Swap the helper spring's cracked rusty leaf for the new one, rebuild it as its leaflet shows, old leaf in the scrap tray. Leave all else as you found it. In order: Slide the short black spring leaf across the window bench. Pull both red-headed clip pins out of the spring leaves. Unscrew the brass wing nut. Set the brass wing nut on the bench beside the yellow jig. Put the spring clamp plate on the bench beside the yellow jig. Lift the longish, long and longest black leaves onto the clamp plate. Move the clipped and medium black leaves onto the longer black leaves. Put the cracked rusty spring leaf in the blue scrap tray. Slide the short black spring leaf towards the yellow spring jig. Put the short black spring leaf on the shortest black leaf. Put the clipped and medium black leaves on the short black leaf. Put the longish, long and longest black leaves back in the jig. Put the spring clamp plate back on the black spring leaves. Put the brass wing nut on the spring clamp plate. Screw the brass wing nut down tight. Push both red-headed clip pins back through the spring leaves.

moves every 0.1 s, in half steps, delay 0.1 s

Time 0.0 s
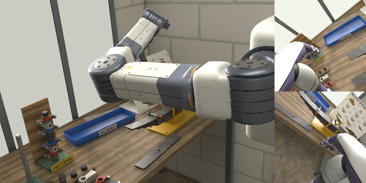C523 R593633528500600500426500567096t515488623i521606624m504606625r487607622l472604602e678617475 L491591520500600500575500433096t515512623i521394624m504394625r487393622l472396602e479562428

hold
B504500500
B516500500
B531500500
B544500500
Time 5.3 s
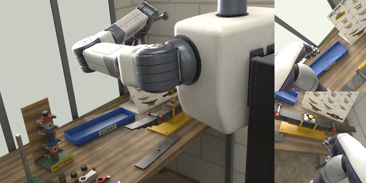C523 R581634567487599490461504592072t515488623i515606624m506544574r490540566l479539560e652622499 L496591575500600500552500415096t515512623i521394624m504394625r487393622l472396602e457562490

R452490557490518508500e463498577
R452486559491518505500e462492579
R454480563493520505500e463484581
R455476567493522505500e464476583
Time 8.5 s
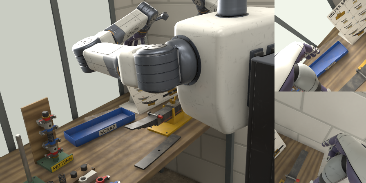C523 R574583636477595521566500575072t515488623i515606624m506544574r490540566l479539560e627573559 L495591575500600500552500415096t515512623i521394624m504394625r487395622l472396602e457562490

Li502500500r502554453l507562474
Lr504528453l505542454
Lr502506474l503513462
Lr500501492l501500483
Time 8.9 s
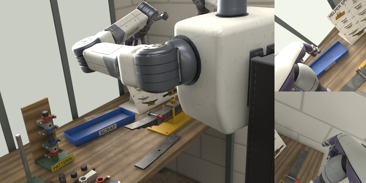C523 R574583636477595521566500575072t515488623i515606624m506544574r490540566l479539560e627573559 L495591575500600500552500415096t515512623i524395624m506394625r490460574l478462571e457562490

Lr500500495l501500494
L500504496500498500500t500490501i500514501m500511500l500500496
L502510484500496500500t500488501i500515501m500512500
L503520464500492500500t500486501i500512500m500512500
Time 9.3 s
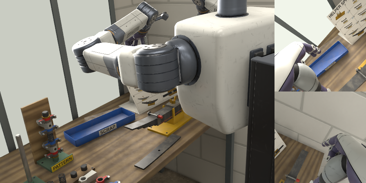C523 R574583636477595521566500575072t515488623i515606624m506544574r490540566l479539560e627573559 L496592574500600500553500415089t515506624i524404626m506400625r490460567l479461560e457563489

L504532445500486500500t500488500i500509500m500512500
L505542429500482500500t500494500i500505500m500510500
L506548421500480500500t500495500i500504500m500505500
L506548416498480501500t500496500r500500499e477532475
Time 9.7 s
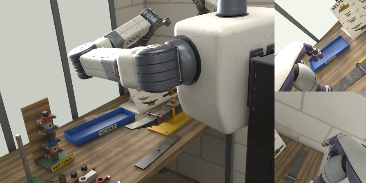C523 R574583636477595520566500575072t515488623i515606624m506544574r490540566l479539560e627573559 L497598564500600501560500420065t515494624i524414626m506413625r490460567l479461559e453567486

L509548417498480501500t501484499i499508500m500506499r500500497l500500498e478518476
L509548419498480501500t500496500i500502500m500503500r500500499l501500500e478496481
L508548422497480499500t500503500i500499500m501500500r500500501l500500501e479482485
L505540431497482499500i500496500e483476489
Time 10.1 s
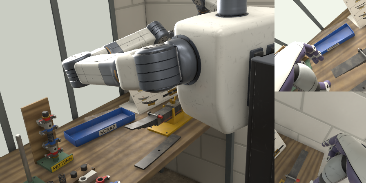C523 R574583636477595521566500575072t515488623i515606624m506544574r490540566l479539560e627573559 L498609545500600501572501431051t515485624i524419626m506418625r490460565l479461559e447570480

L503528452500488500500m500498500e490470495
L502516471500494500500i500499500e492478497
L501508487e497488499
hold
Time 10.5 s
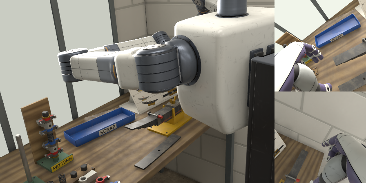C523 R574582636477595521566500575072t515488623i515606624m506544574r490540566l479539560e627572559 L499614536500600501577501437059t515490624i523416626m506416625r490460566l478461560e446566479

L501500502498500501500
hold
L500500500
R500504500 L500504500
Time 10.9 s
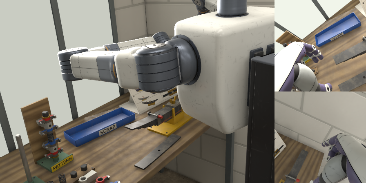C523 R574583636477595521566500575072t515488623i515606624m506544574r490540566l479539560e627573559 L499615536500600500577500437059t515491624i524416626m506416625r490460566l478461560e446566480

R500512500e500512500 L498512501e499512498
R500522500e500524500 L498522501e500524500
R498532501e500532500 L500532500e500534500
R498540501e500538500 L500538500e500538500
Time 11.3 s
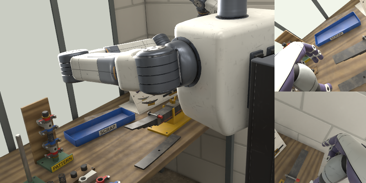C523 R574586635477595521566500575072t515488623i515606624m506544574r490540566l479539560e627577559 L499618536500600500577500437059t515491624i524416626m506416625r490460566l478461560e446570479

R500546500e502544499 L500546500e500544500
R500554500e504550499 L500554500e500550500
R500552500e502550499 L500552500e500550500
R500548500e500548500 L500548500e500548500
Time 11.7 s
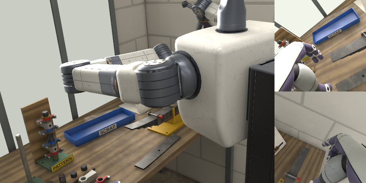C523 R574596636477595521566500575072t515488623i515606624m506544574r490540566l479539560e627587559 L499628536500600500577500437059t515491624i524416626m506416625r490460566l478461560e446580479

R500548500e500548500 L500548500e500548500
R500546500e500546500 L500546500e500546500
R500546500e500546500 L500546500e500546500
R500544500e500546500 L500544500e500544500
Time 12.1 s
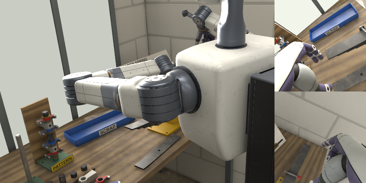C523 R574606636477595521566500575072t515488623i515606624m506544574r490540566l479539560e627596559 L499638536500600500577500437059t515491624i524416626m506416625r490460566l478461560e446590479

R500546500e500546500 L500546500e500546500
R500548500e500546500 L500548500e500546500
R500544500e500544500 L500544500e500544500
R500544500e500544500 L500544500e500544500
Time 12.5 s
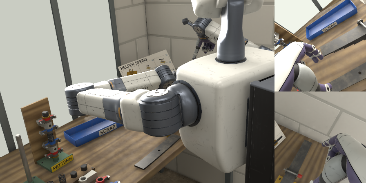C523 R574616636477595521566500575072t515488623i515606624m506544574r490540566l479539560e627606559 L499648536500600500577500437059t515491624i524416626m506416625r490460566l478461560e446599479

R500540500e500544500 L500540500e500542500
R500542500e500544500 L500542500e500544500
R500544500e500544500 L500544500e500544500
R500546500e500544500 L500546500e500546500
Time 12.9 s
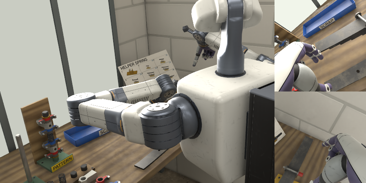C523 R574625636477595521566500575072t515488623i515606624m506544574r490540566l479539560e627615559 L499657536500600500577500437059t515491624i524416626m506416625r490460566l478461560e446608479

R500546500e500546500 L500546500e500546500
R500546500e500548500 L500546500e500546500
R500544500e500546500 L500544500e500546500
R500544500e500544500 L500544500e500544500
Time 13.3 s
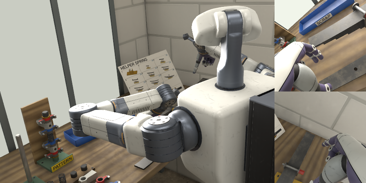C523 R574635636477595521566500575072t515488623i515606624m506544574r490540566l479539560e627625559 L499667536500600500577500437059t515491624i524416626m506416625r490460566l478461560e446618479

R500544500e500544500 L500546500e500544500
R500544500e500544500 L500544500e500544500
R500540500e500544500 L500540500e500542500
R500532500e498538501 L500532500e500538500
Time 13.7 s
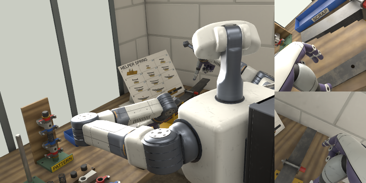C523 R574643636477595521566500575072t515488623i515606624m506544574r490540566l479539560e627632559 L499675536500600500577500437059t515491624i524416626m506416625r490460566l478461560e446625479

R500524500e498530501 L500522500e500528500
R500512500e500516500 L500512500
hold
hold
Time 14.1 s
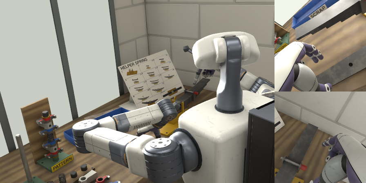C523 R574648636477595521566500575072t515488623i515606624m506544574r490540566l479539560e627638559 L499680536500600500577500437059t515491624i524416626m506416625r490460566l478461560e446631479

hold
hold
L500512500e501494502
R500502500 L500522500e501494502
L500536500e501496502
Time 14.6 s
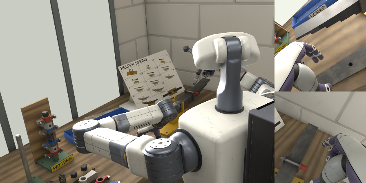C523 R574648636477595521566500575072t515488623i515606624m506544574r490540566l479539560e627638559 L499681536500600500577500437059t515491624i524416626m506416625r490460566l478461560e446630480

L498546501499498498500e503504501
L498548501
L498542501
L500532500
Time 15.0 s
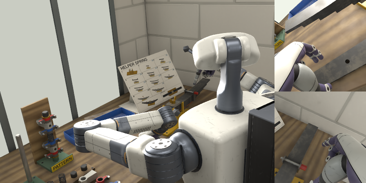C523 R574648636477595521566500575072t515488623i515606624m506544574r490540566l479539560e627638559 L499690536500600500578499437059t515491624i524416626m506416625r490460566l478461560e446633480

L500524500
L500516500
L500512500
hold
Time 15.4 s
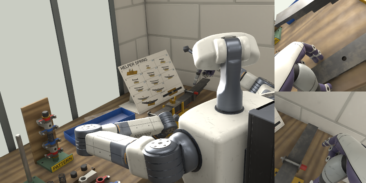C523 R574648636477595521566500575072t515488623i515606624m506544574r490540566l479539560e627638559 L499694536500600500578499437059t515491624i524416625m506416625r490460566l478461560e446635479

hold
hold
Lt500495500i500505500m500505500
hold
Lt500495500
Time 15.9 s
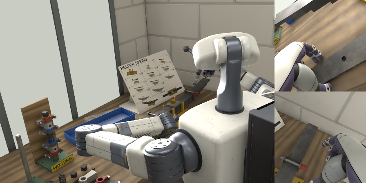C523 R574648635477595521566500575072t515488623i515606624m506544574r490540566l479539560e627638559 L499694536500600500578500437054t515488624i524418625m506419625r490460566l478461560e447635480

Lt500495500i500505500m500505500
hold
Lt500496500i500505500m500504500
Lt500496500i500505500m500499500
Lt500501500i500505500
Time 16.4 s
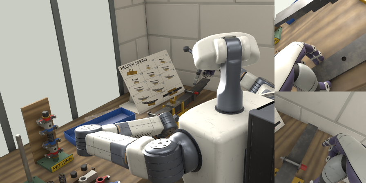C523 R574648635477595521566500575072t515488623i515606624m506544574r490540566l479539560e627638559 L499694536500600500578500437048t515485625i524422626m506422625r490460566l478461560e446635479

Lt500501500i500505500
Li500506500
hold
Li500506500
Lt500496500i500503500m500502500
Lt500489499i499506499m500504499r500500498l501500498
Lt501484497i499509498m500507498r500500497
Lt501484497i499510498r500500497l501500497
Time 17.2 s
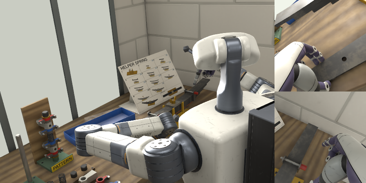C523 R574648635477595521566500575072t515488623i515606624m506544574r490540566l479539560e627638559 L499694536500600500578500437045t515484624i524424626m506423625r490460565l479461558e446635479

Lt501484497i499511498m500507499r500500497
Lt501485498r500500497l501500497
Lm500507499r500500497
Lr500500497l500500498
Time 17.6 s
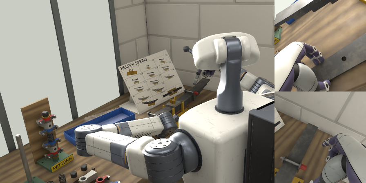C523 R574648635477595521566500575072t515488623i515606624m506544574r490540566l479539560e627638559 L499694536500600500578500437044t515483624i524424625m506424625r490460561l479461555e446635479

L501506497r500500497l500500498
L499506496
L495506491r500499498l500499498
L488506485
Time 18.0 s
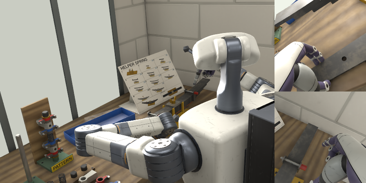C523 R574648636477595521566500575072t515488623i515606624m506544574r490540566l479539560e627638559 L499694536500600500578500437044t516483624i524424625m506424625r491460558l479460553e446635479

L478508476
L469508471r499499499l500499499
L466508468
L467506470t498484498r500499499l500499499e473492470
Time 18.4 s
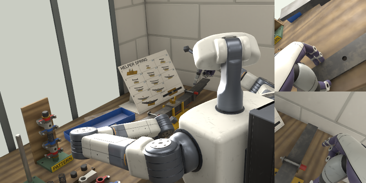C523 R574648635477595521566500575072t515488623i515606624m506544574r490540566l479539560e627638559 L494694531501600501578500437044t517484624i524425625m506424625r490459557l478459551e441635474

L465506475498498501500
L461508483t498483497r500498499
L458508491498496501500
L454506498498494501500
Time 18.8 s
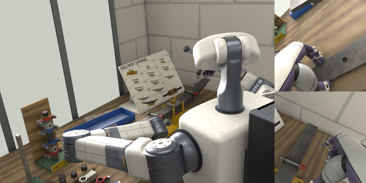C523 R574648635477595521566500575072t515488623i515606624m506544574r490540566l479539560e627638559 L487694528501600500578500438044t514485624i524426625m506425625r490457556l478459551e437633468

L454506507498490501500t502482497i499507499
L456508515500488500500
L457508523500488500500t505489499i500503500m499503500r500500501l500500501
L460506529501486502500t506491500i500501500m499501500r500501502l500501502e501496502
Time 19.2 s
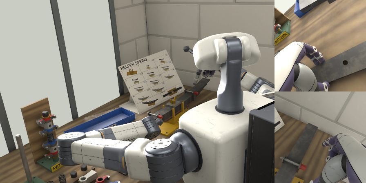C523 R574648635477595521566500575072t515488623i515606624m506544574r490540566l479539560e627638559 L479694530501600500582499443044t511485624i524427625m506425625r490457556l478458551e434633465

L460506530499486503500e502494506
L460508535500488500500t506489499r500501503l501501503e501496504
L462506534500490500500
L461506532
